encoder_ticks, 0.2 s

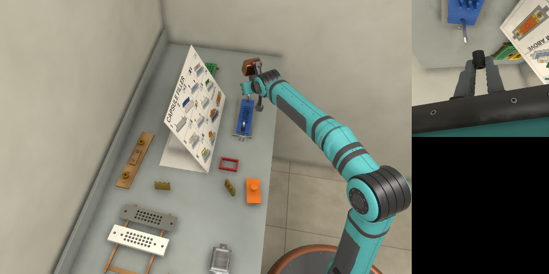R joints 71 4 101 -5 32 7, 304 -744 128, 18 -67 -72, 97 25 0, 17. Base. Camera 550 377 1185, -4 -64 -77, -100 6 1
2858,2088,3192,1992,2411,2131,17,0,0,2048

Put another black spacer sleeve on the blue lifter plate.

2884,2116,3190,2044,2378,2056,9,0,0,2048
